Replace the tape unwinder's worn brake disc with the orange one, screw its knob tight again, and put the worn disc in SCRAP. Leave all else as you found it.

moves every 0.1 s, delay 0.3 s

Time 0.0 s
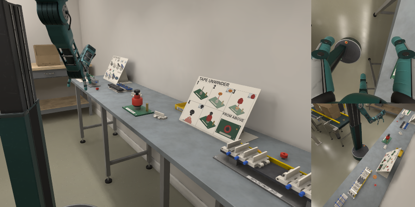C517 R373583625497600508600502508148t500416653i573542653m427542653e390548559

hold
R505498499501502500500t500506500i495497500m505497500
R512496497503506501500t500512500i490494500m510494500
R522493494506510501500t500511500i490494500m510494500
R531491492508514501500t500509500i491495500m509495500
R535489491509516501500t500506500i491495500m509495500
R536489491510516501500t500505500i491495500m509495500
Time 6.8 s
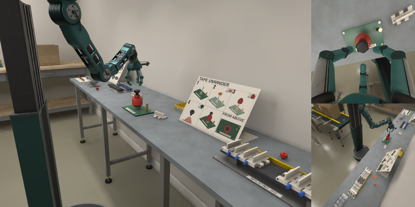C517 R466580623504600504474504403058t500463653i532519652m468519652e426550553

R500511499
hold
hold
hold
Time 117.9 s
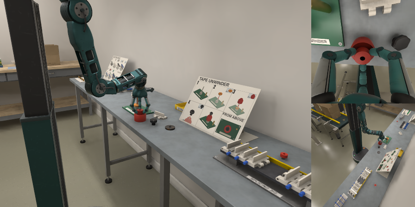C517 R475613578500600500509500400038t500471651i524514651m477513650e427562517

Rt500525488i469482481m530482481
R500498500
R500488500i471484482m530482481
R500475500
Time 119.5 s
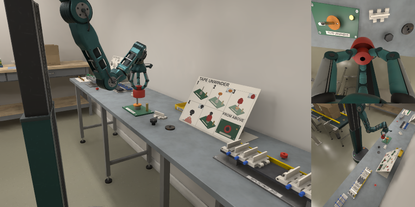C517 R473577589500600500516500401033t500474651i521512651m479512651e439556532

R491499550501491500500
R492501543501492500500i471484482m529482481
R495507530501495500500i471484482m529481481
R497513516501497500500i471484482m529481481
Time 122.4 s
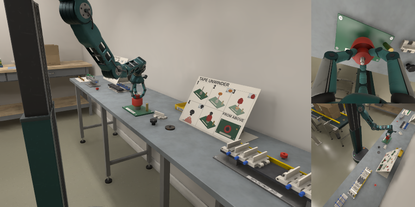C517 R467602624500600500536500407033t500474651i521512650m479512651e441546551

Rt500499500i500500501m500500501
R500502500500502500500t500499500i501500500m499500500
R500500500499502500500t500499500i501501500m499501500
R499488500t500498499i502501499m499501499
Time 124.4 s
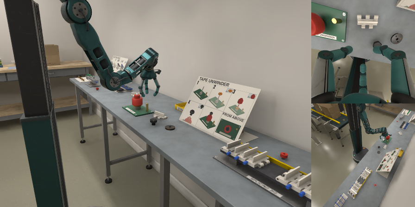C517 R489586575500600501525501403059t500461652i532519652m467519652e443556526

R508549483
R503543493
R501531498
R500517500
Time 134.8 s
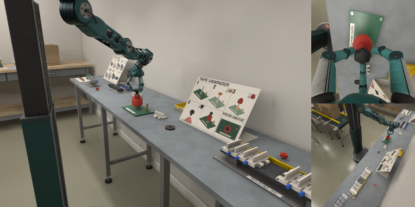C517 R467591625500600500598500522048t500468652i528516652m472516652e453516573

R501500500500502500500t500501500i500500501m501499500
R501500500500503500500t500504501i497498501m505497500
R500500500500504500500t500504500i496498500
R500500499500508500500t500505500i495497500m505497500
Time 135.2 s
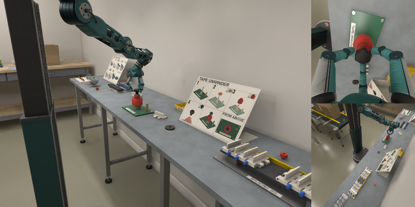C517 R467591624500600500597500523049t500467652i528516652m471517653e453515573

R500500500500522500500t500499500i495497500m501500500
R500501500500536500500t500501499i499499499m502499499
R500501499500546500500t500507498i493496497m509495497
R500501499500552500500t500513496i487493494m516491493
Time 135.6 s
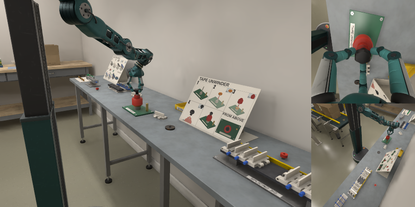C517 R467591624500600500599500517043t500470653i525515653m474515653e452519572

R499500499500555500500t500516494i483490492m520488491
R499500499500556500500m519489491
R499500500500556500500
R499500500500556500500
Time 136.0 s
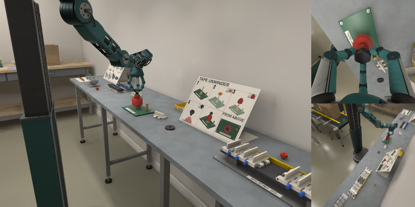C517 R467591624500600500591500458040t500471652i524514652m475514653e449534561

R499500500500556499500
R499500500500556499500
R500499501501545499500
R500499501501523499500
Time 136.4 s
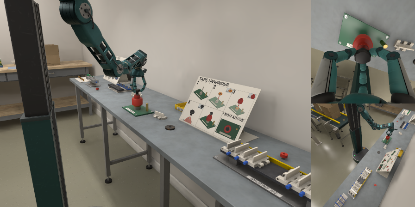C517 R467591624499600499534500406039t500471652i523513652m476514652e441545552

R500499501500507499500
hold
hold
hold
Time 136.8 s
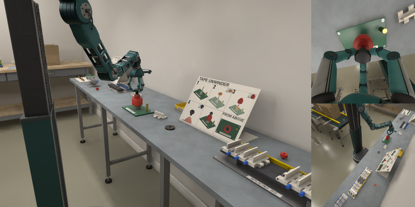C517 R467591624499600501475501403039t500471652i523513652m476514652e435549549

R500499501500498500500t500508498i492495497m509494497
R500499501500497500500t500501500i499500500m501500500
R500499501500495500500t500499500i501500500m499500500
R500500501499491500500t500498500i501501500m499501500
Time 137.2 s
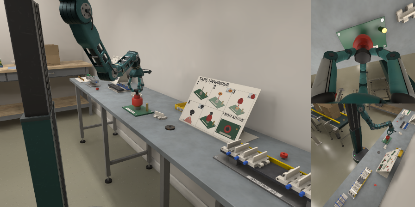C517 R467591624500600500474500403039t500471652i523513652m476514652e435549549

R500500501499474500500t500498499i501501499m499501499
R500500500500456500500t500497499i502501499m498501499
R501500500500446500500t500498500m498501500
R501501500500443500500t500499500
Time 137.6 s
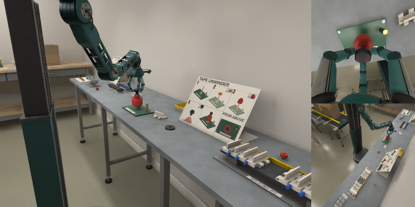C517 R467591624500600500485500401044t500469653i526515653m474515653e436549549

R501500500500443500500i501501500m498501500
R501500500501444501500
R500499501500444501500i501501501
R500499501500446501500
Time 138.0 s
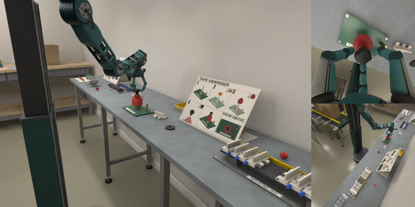C517 R467592624501600499557499418048t500467652i527516652m472516653e442544553

R500499500500453500500
R500500500500461500500
R500500500500465500500
R500499500500476500500
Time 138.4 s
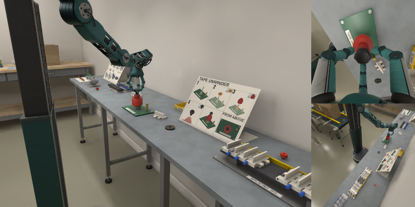C517 R467591624500600500598500481050t500467652i529517653m471517652e450531563

R499499499500489500500
hold
hold
R501500500500501500500i499499500m501500500
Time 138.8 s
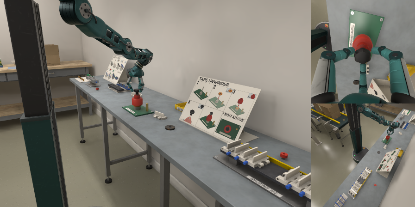C517 R467591624500600500598500522050t500467652i529517653m471517652e453517572

R501500500500502500500t500504501i495497500m504498500
R500500500500505500500
R500501500499509500500t500504500i495497500m504498500
R500501500500522500500t500500499i499500500m504498500
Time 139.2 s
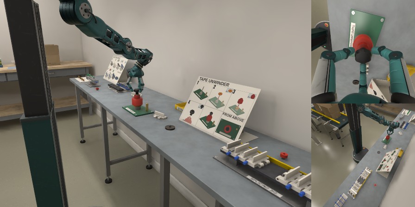C517 R467591624500600500597500522049t500467652i528516653m471517652e453517573

R500500500500535500500t500504498i495497498m504498498
R500501498500545500500t500510497i489494496m511494496
R500500499500552500500t500515495i483490492m517490492
R500500499500555500500t500516495i482490492m518490492
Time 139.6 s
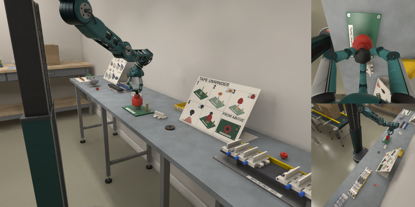C517 R467591625500600500600500500043t500470652i525514653m474515653e452522570

R499500499501556500500
R499500499501556500500
R499500499500557500500
R499500500500556500500
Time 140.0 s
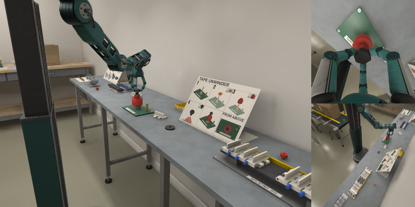C517 R467592624500600499575500434039t500471652i523513652m475514652e447538558

R499500500500556499500
R499500500500544499500
R500500501500523499500
R500499501500507500500
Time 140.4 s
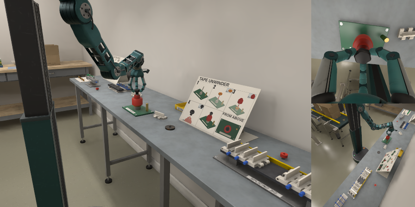C517 R467592624499600500505500400039t500472652i523513652m476514652e439547550

hold
hold
R500500501499499499500t500507498i491495497m509495497
R500500501499497499500t500499500i499500500m501500500
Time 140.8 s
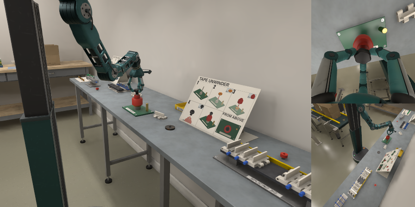C517 R467592624499600501474501403039t500472652i523513652m476514652e435549549

R500500501499495500500i501500500m499500500
R500500501500490500500t500499500i501501500m499501500
R500500500499473500500t500498500i501501500m498501500
R500500500499456500500t500497500i502501500m498501500
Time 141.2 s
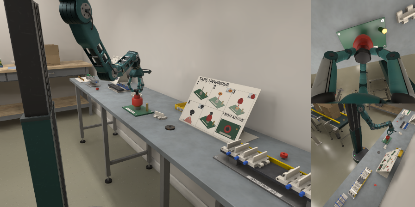C517 R467591624500600500477501403041t500470653i524514653m475515653e435549549

R501500500500446501500i502501499
R501500500501444501500
R501500500501444501500
R500500500500444500500i501501500
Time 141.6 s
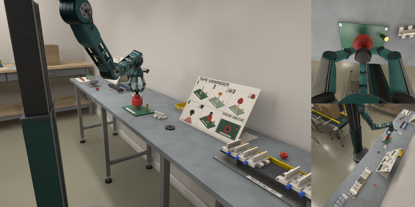C517 R467592624500600499520499402047t500468653i527515653m473516653e438547550

R500500500500444500500
R500499501500445500500m499500500
R500499501500453501500
R500499501500462501500
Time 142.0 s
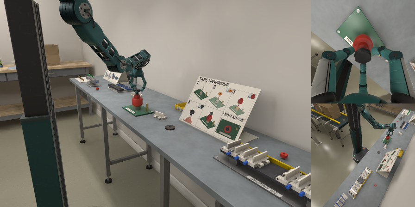C517 R467592624500600500584500446048t500467653i528516652m472516653e446539557

R500500500500468500500
R500499499500475500500
R499499499500487500500
hold
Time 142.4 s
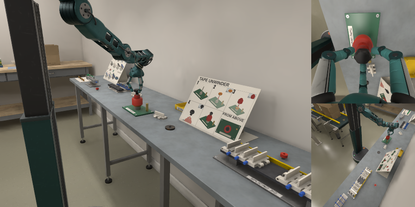C517 R467592625500600500600500506049t500467653i528516652m471516653e452524568

hold
hold
R501500500499501500500t500506500i496498500m505497500
R501501500499502500500
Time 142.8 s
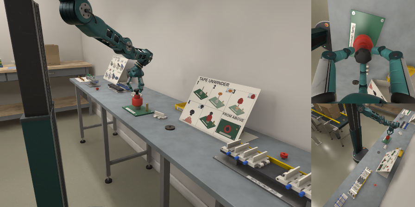C517 R467591624500600501597500523049t500467653i528516652m471516653e453516573

R500500500500505500500t500506500i496498500
R500501500500509500500t500500499i496498500m501500499
R501501500500521500500t500506498i494497498m507496497
R501500500500534500500t500511496i487493495m514492494
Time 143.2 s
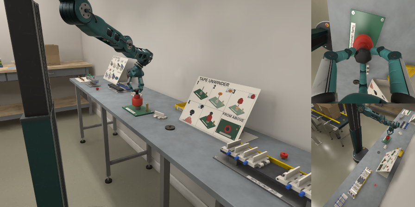C517 R467592624500600500598500521042t500471653i526515652m475515653e453514574

R500500499500544500500t500517494i483490492m520489491
R500500499500551499500
R500500499500555499500
R500500499501556500500
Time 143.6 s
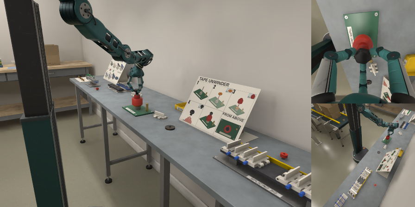C517 R467592625500600499599500486040t500472653i524514652m475514652e451525567

R500500499501556500500t500515494
R500500499500556500500
R499500499500556500500
R499500499500556499500
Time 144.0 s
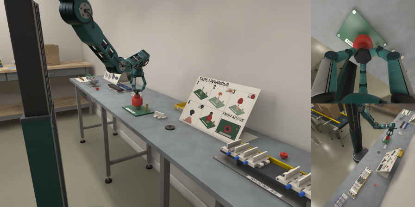C517 R467592624500600500562500421039t500472652i524514652m476514652e445541556

R499500500500546499500
R500500500500525500500
R500500500500508500500
hold
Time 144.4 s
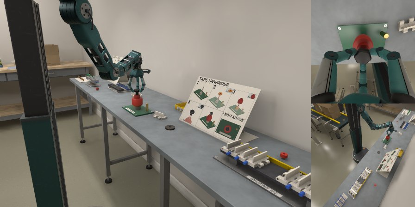C517 R467592624500600500488500401039t500472652i524514652m476514652e437548549

hold
R500500500500499500500t500508497i491495496m510494496
R500500500500498500500t500501500i499499500m501499500
R500500500500496500500t500499500i501500500m499500500
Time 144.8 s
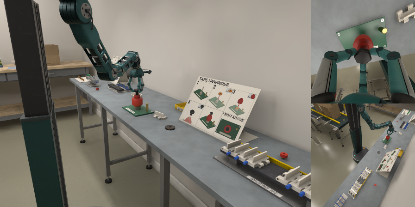C517 R467592624500600500475500403039t500472652i524514652m476514652e435549549

R500500500499491500500t500498500i501501500m499501500
R500500500499473500500t500498500i501501500m499501500
R500500500500456500500t500498500i502501500m498501500
R501500500500447501500t500498500i502501500
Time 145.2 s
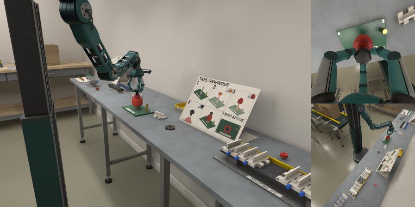C517 R467592624500600500479500402043t500470653i525514652m474515653e435549549

R501500500500445501500
R501499501501444501500i501501500
R500500501501444501500
R500500501500444500500i501501500
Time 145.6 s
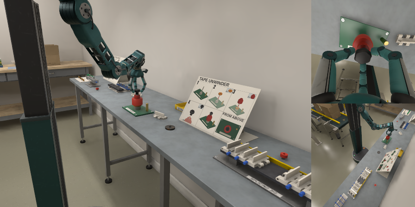C517 R467592624500600499538499408047t500468653i527516652m472516653e440546551

R500499500500446500500
R500499500500453501500
R500499500500461501500
R500500501500466500500m499500500
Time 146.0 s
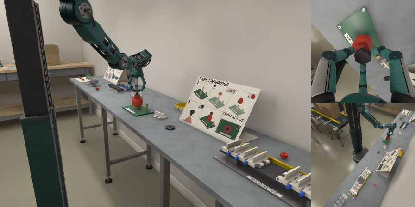C517 R467592624500600500593500463048t500467653i528516652m472516653e448536560

R500500500500476500500
R500499499500489500500
hold
hold
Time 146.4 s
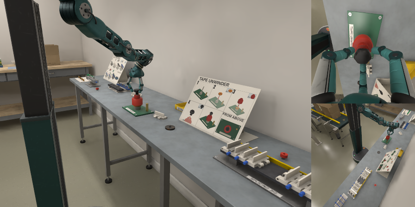C517 R467592625500600500599500517049t500467653i529516652m472516653e452520571

R499500500500501500500t500502500i499499500m501499500
R499500500500502500500t500506500i496497500m505497500
R499500500500505500500
R500500500500509500500t500506500i496497500m505497500
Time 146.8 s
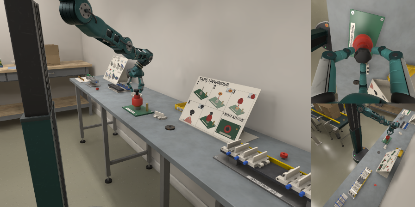C517 R467592624500600500598500521049t500467653i529516652m471517653e453516573

R501501500500523500500t500502500i499500500m501499500
R501501500500537500500t500507497i493496497m508495497
R501501500500547500500t500513495i486492494m515491493
R501501499500552500500t500516493i482490491m520489490
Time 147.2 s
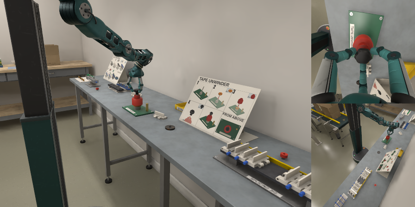C517 R467592624500600500599500512042t500471653i526515653m474515653e452520571

R501500499500555500500i483490492m519489491
R500500499500556500500
R500500499500556499500
R500500499500556499500m518489492
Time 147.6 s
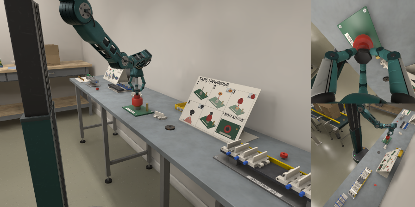C517 R467592624500600500585500447039t500472653i524514652m476514652e448535561

R500500499500556499500
R500500499500555500500
R500499499500542499500
R500499500500521499500
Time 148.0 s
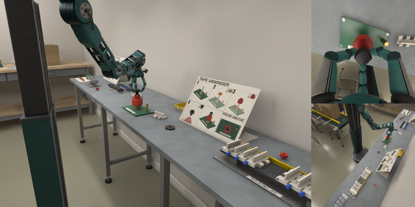C517 R467592624499600500522500402039t500472652i524514652m476514652e441546551

hold
Rt500513495i486492494m515491493
Rt500511496i488493495m513492494
Rt500505498i494497498m506496498
